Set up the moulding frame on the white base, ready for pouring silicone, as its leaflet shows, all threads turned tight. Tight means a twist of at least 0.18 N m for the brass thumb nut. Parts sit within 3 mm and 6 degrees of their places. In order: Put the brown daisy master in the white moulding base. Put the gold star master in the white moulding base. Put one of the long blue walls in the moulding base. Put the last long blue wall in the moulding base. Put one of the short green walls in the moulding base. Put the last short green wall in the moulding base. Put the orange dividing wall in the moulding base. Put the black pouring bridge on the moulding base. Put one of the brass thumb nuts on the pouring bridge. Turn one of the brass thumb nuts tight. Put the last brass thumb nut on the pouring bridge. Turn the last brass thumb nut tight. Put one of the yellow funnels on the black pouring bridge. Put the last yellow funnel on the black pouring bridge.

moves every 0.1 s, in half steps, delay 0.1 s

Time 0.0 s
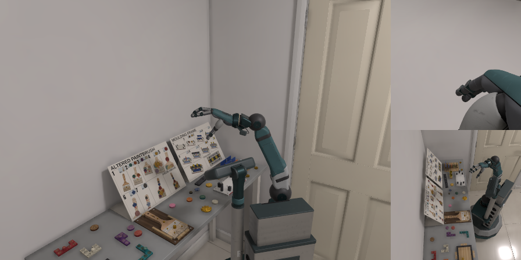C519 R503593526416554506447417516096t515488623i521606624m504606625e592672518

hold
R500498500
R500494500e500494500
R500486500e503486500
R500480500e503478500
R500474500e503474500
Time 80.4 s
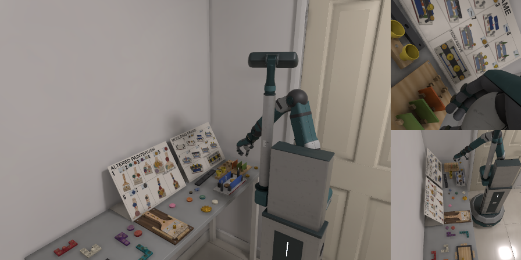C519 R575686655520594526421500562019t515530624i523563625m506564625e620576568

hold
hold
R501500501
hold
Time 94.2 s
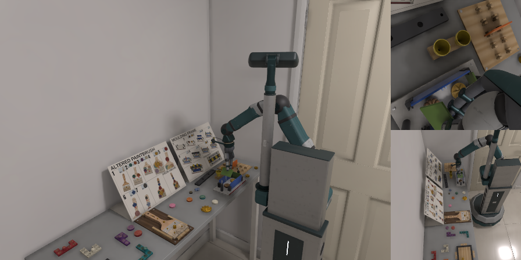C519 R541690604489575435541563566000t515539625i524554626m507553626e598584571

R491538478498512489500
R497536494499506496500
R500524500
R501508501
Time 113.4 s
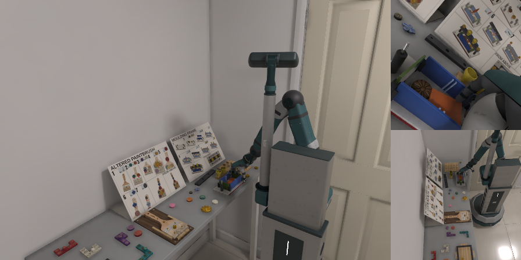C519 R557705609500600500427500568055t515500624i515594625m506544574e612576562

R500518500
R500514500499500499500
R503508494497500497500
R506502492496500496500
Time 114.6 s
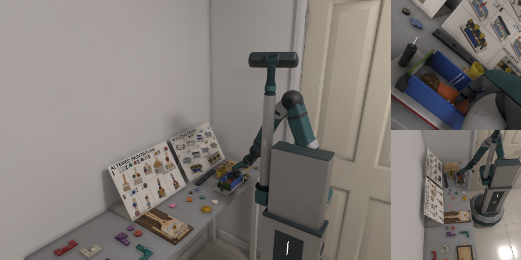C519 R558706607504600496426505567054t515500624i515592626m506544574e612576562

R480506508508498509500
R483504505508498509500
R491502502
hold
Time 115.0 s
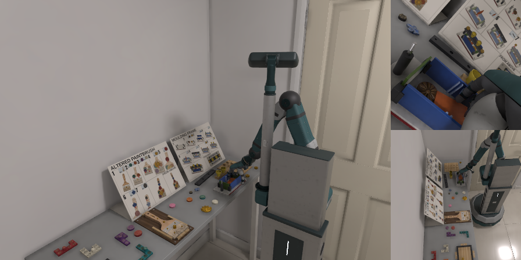C519 R554707608498600502425497566054t515500624i515594626m506544574e609577564

hold
hold
R497504500501500501500
R496510501503500503500
R496512501503500503500
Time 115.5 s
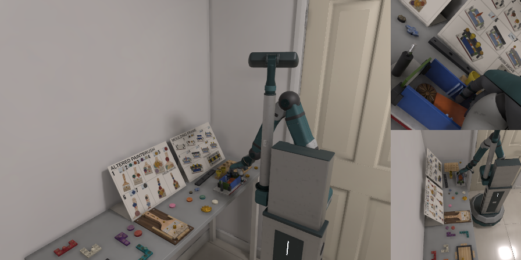C519 R553708608497600503425496566054t515500624i515594626m506544574e608578565

R496512501503500503500
R500506500500500500500
R506500500
R510498502497502497500
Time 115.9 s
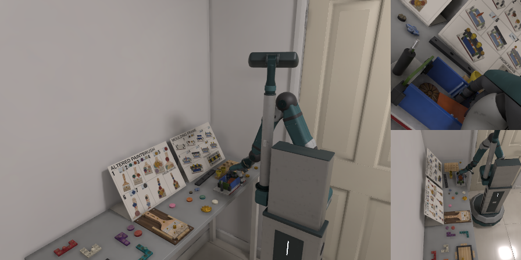C519 R553710609496600503425495566054t515500624i515594626m506544574e607578566

R510498505497502497500
R508498506497502497500
R508498506497504497500
R510498505497504497500
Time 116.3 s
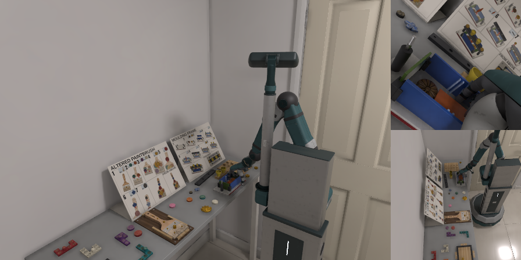C519 R555709610498600502426498567054t515500624i515594626m506544574e608578566

R510498505497502497500
R501498501500500500500
R492500497503498503500
R489502494503496503500
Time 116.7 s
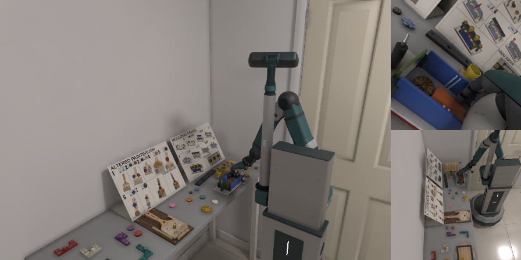C519 R556709610499600501427499568054t515500624i515594626m506544574e609578566

R489502491503496503500
R493500493
hold
hold
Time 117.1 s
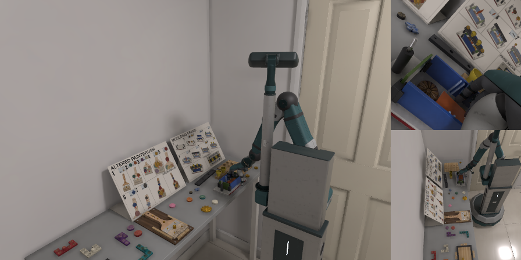C519 R554709609497600502426496567054t515500624i515594626m506544574e608578566

hold
R500504500
R500508500
R501510501
R503510500
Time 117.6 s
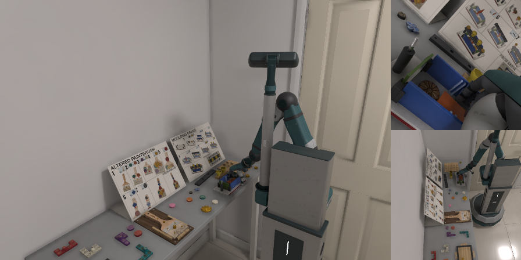C519 R554710609497600502426496567054t515500624i515594626m506544574e607579567

R503504497499500499500
R504498496497500497500
R504494496497500497500
R501490499497500497500
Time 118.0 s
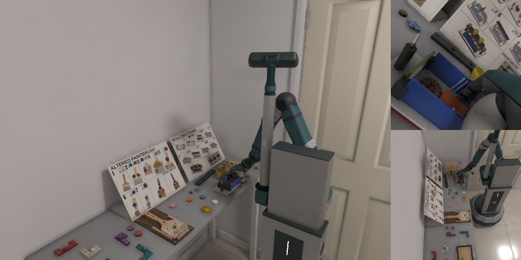C519 R554711608499600501426498567055t515500624i515595625m506544574e607579566

R500488500497500497500
R500488500497500497500
R500488500496500496500
R500488500495500494500
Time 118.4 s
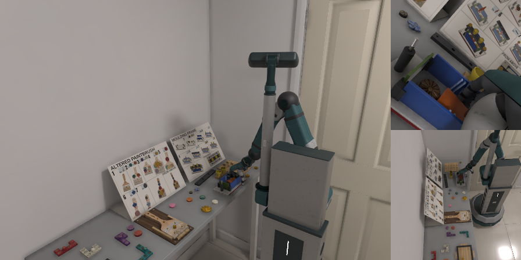C519 R555709608500600499426501567055t515500624i515595625m506544574e609578565

R500486500492500491500
R500484500489500488500
R500482500486500485500
R501482499485500484500
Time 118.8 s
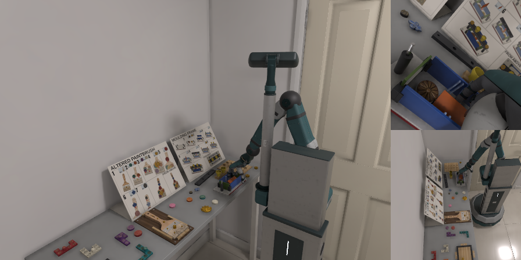C519 R555705608508599492426511566055t515500624i515594626m506544574e611576563

R501482499484500482500
R501484499484498482500
R500486500484498482500
R500488500484500482500
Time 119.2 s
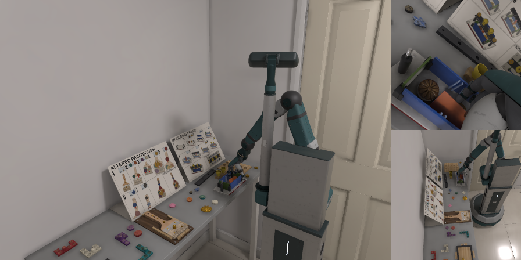C519 R556702607521596481428529564055t515500624i515594626m506544574e611576563

R501488499484500482500
R501490499484500482500
R501492499485500484500
R501494499486500485500
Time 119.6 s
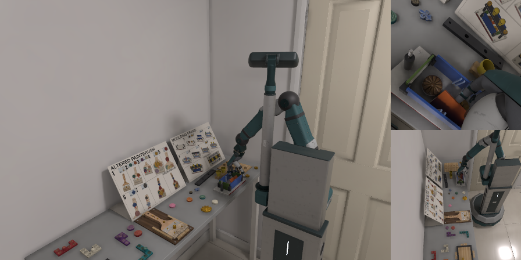C519 R556699607534589470433545559055t515500624i515594626m506544574e608578566

R500496500492500491500
hold
hold
hold
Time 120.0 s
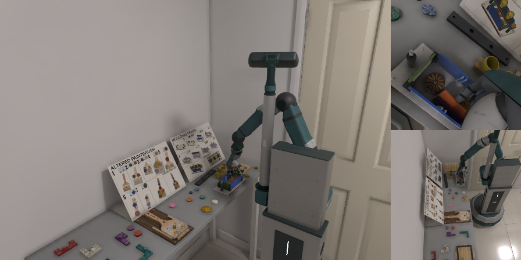C519 R556698606538586466436551557055t515500624i515594626m506544574e606579567

R500502500t500504500i500498500
R499504501t500508501i500495501m500500498
R497504503t500504500i500496500m499500500
R496502504t500503500i500498500m499500500
R496502504t500505500i500496500m500500498
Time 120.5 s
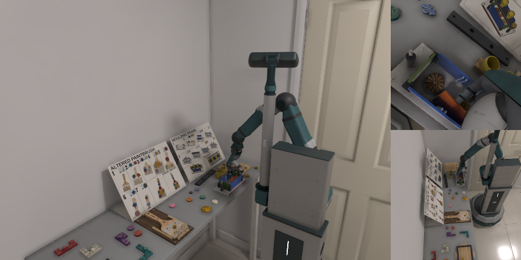C519 R556699607538586466436551557047t516505624i515590626m506544573e606579568

R497502503i500497500m501500501
R497502503
R497504503t500503500i500497500m500500502
R496504504t500503500
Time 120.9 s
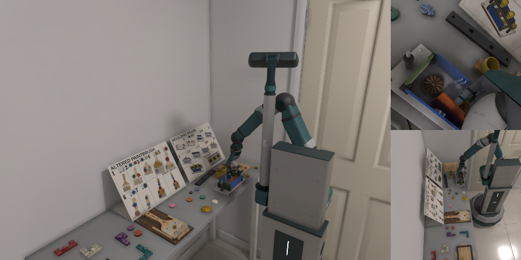C519 R555699608538586466436551557041t516510625i515587626m507544574e605580568

R496502504t500503500i500497500
R497502503t500503500i500497500
R497504503t500503500i500492500
R497504503t500503500i500497500
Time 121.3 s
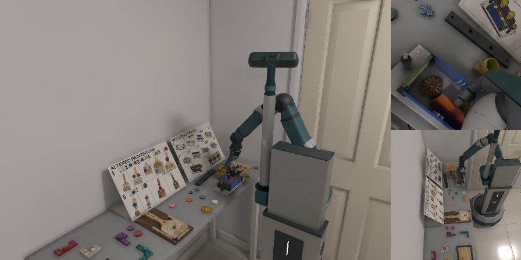C519 R554700608538586466436551557035t516513625i515583626m506544574e604581569

R497502503t500503500i500495500
R497502503t500503500i500495500
R496502504t500504500
R496502504t500504500i500494500
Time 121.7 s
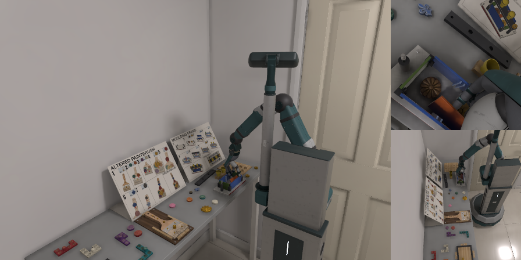C519 R553701609538586466436551557028t515517625i515576626m506544574e603581570

R497504503t500504500i500493500
R497504503t500504500
R497502503t500504500i500494499
R497502503t499505500
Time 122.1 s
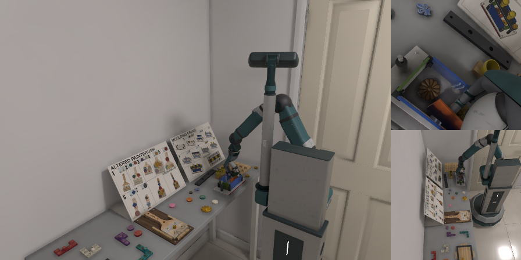C519 R553702610538586466436551557020t516521625i516569626m506544574e602582571

R497504503503500503500t500505500i500495500
R497506503t500505500
R499504501503500503500t500505500i500495500
R497504503504500504500t500505500
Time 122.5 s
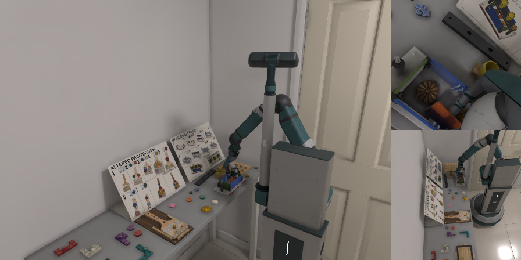C519 R552703610537587467435550558012t515527625i516564626m506544574e602582571

R497504503504500504500t500505500
Rt500504499i500496499m500500499
Rt500508498i500494498m500500497
Ri501494498
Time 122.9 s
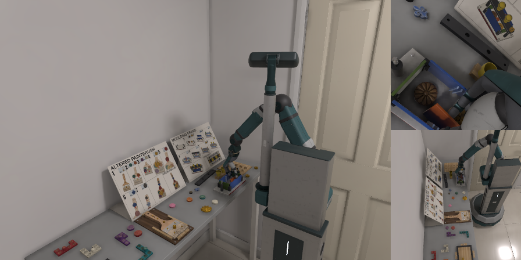C519 R551703611535588469434547559009t515527625i516559625m506544574e602582571

Rm500500497
Rm500500497
Rm500500497
Rt500507498i499501500m500500497
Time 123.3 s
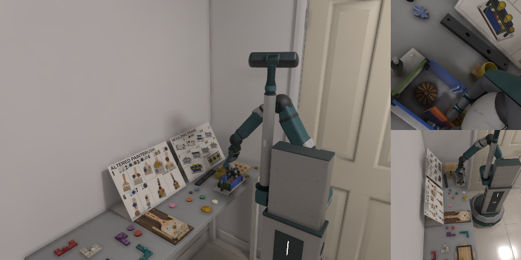C519 R551703611535588469434547559006t515528625i517554623m506544570e602582571

R500500500t501508498m500500497
R500498500i500500501m500500497
R499498501m500500497
Rt500507498m500501498
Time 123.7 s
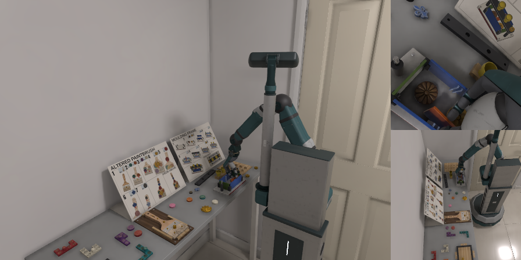C519 R552703611535588469434547559006t515529625i516555624m506544566e602582570

R497498503i500500499
R500500500t500506499i500498499
hold
R500500500501500501500t500496502i499505502m500499502
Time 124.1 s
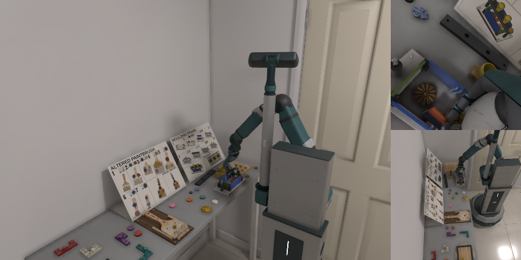C519 R551702611535588469434547559000t516536623i517553623m506545565e602582570

R501502501504500504500t499497501i499504501m500499509
R501504501507500507500t500503500i500499500m500499507
R501506499507500507500t501506499i501495499m500500501
R503506497507500507500t500501500i500502501m500500503
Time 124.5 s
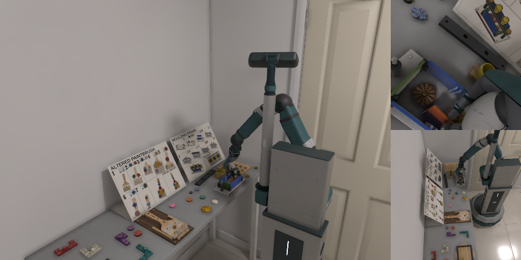C519 R551703611532591472432542560000t515536624i516555624m506544572e604581570

R504506496505500506500m500500502
R504506496504500504500t499498501i499505501
Ri499502501m500500501
hold
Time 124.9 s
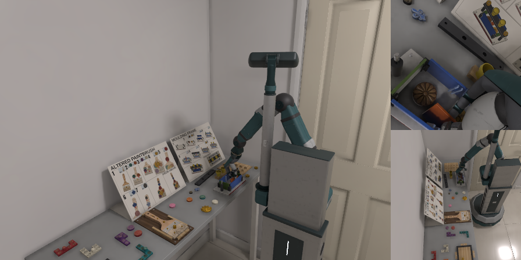C519 R552704611528593475431538562001t515535624i516559625m506544573e604580569

Ri500499500
hold
hold
Rt501506500i501494500
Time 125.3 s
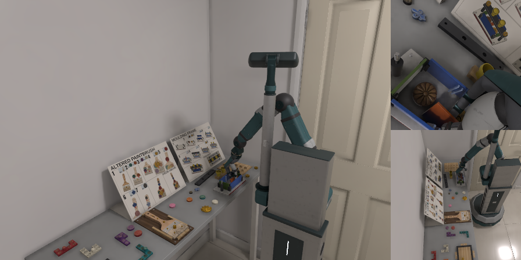C519 R552704611528593475431538562001t515535625i516558626m506543574e604580569

hold
Rt500506500i501493499
Rt500503499
Rt500507497i501492497m500500498
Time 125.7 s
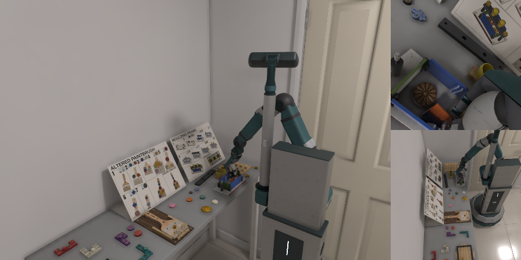C519 R552704611528593475431538562000t515539625i516555626m506543574e604580569

Rt501508496i502490496m500500497
Rm500500497
Ri501492497m500500497
Rm500500497
